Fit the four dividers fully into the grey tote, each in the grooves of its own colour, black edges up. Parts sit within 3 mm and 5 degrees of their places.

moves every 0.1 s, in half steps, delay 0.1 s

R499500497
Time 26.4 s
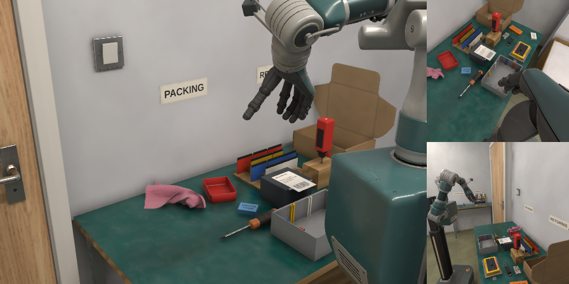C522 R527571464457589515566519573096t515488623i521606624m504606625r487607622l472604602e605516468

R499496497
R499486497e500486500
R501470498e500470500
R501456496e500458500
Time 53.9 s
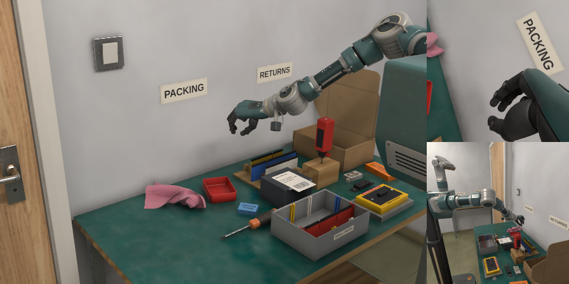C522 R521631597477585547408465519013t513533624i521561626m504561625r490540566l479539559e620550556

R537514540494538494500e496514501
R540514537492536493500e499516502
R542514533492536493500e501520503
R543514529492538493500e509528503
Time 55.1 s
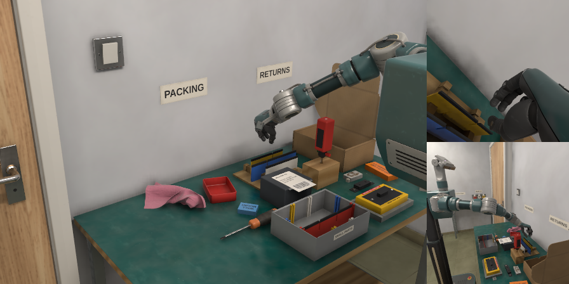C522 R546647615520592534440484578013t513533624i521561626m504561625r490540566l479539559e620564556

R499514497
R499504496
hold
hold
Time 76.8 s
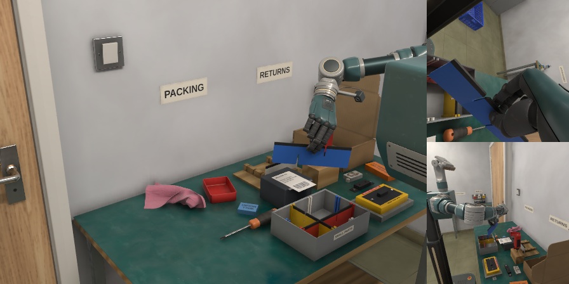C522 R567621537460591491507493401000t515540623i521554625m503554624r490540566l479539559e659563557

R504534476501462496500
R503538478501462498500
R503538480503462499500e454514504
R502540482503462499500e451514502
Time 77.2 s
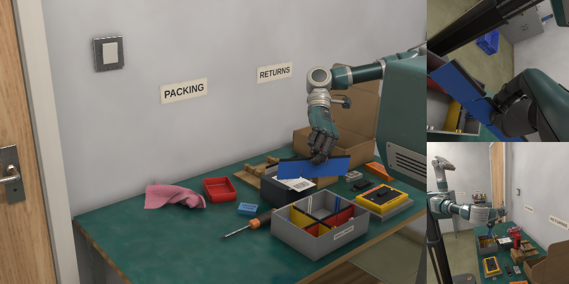C522 R568628532466592481534493406000t515540623i521554625m503554624r490540566l479539559e651567558

R501540484503464499500e453514501
R501542484501466498500
R501538485501472498500
R501532490501482498500
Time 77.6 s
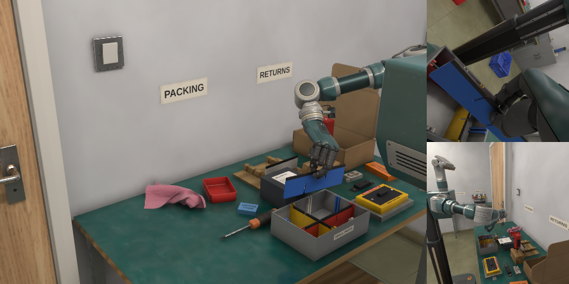C522 R569637529473593474558494419000t515540623i521554625m503554624r490540566l479539559e641570558

R500522494502490501500
R499512496
hold
hold
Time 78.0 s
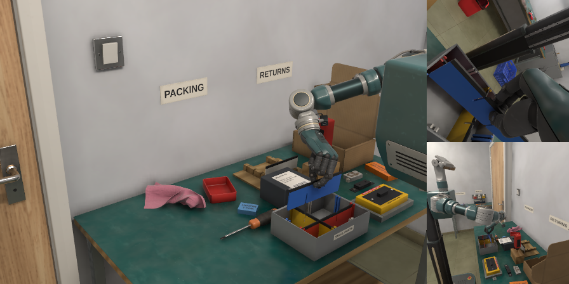C522 R569642527475593472565494424000t515540623i521554625m503554624r490540566l479539559e638573558

hold
R499506497499502497500
R499514497496502494500
R499520497494502494500
R497522497496500494500
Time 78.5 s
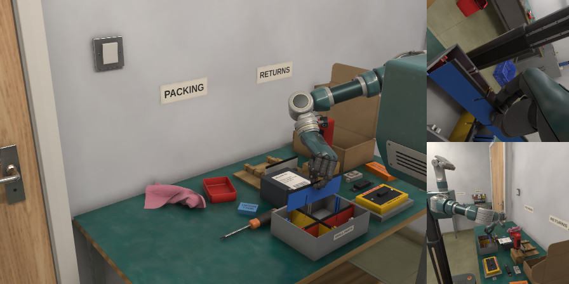C522 R569644527477593471564492424000t515540623i521554625m503554624r490540566l479539559e637574557

R499518497497500497500
R499514497e492502499
R501510498e494500500
R501506498
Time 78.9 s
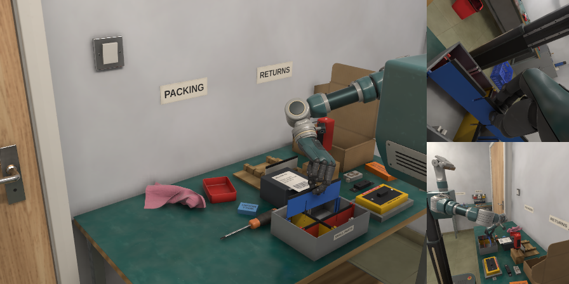C522 R569648527479592468564488424000t515540623i521554625m503554624r490540566l479539559e635576557

R503504499
R503504499
R503506499
R501508498
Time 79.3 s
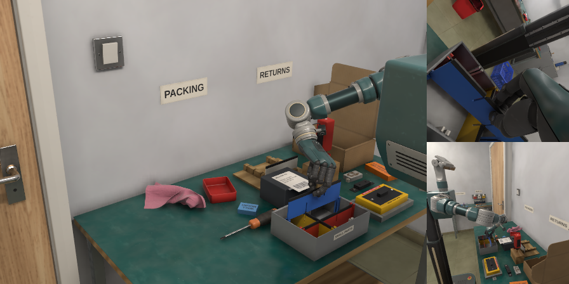C522 R570649528479592468564488424000t515540623i521554625m503554624r490540566l479539559e635576557

R499512497503500499500
R497514497503500497500
R497514497503500497500
R497512497503500497500
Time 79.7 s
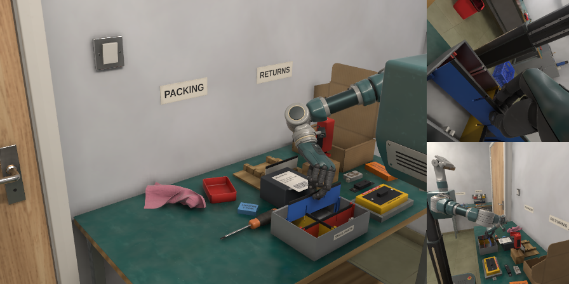C522 R570652528480593469564488424000t515540623i521554625m503554624r490540566l479539559e634578556

R499508497
R499502496501500498500
hold
hold
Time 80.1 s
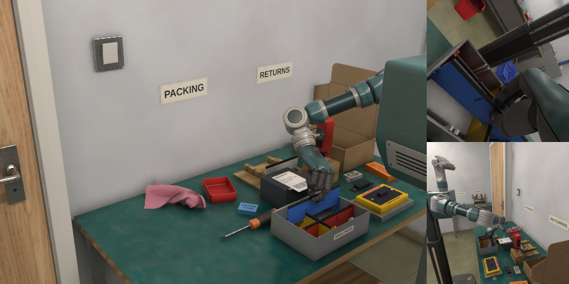C522 R569654528482594470564488424000t515540623i521554625m503554624r490540566l479539559e632578556

R499508497
R499518497
R499528496
R499534496
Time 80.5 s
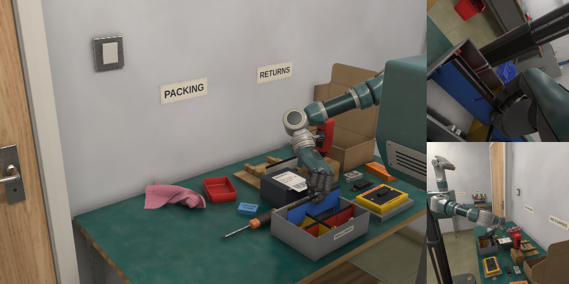C522 R569655528482594470564488424000t515540623i521554625m503554624r490540566l479539559e632579556

R499534497
R501530498e491512495
R501522496e492506497
R499514496
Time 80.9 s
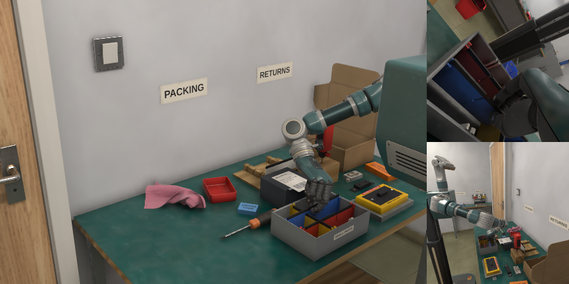C522 R569662528482594470563488424000t515540623i521554625m503554624r490540566l479539559e630583554

hold
Rt500502501i500497499m501497500
Rt500504501i501496498m502495500
Rt501507501i501494498m502493500
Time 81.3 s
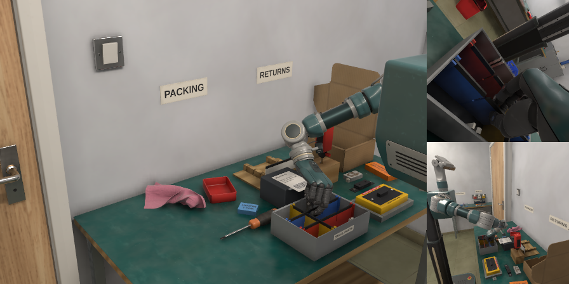C522 R569664527482594470564488424000t515540623i521554625m504554624r490540566l479539559e630584554

Rt500499501i501506501m501504500
Rt500495499i498506501m499506500
Ri498506500m498506500
Rt500496497i498506500m497506499
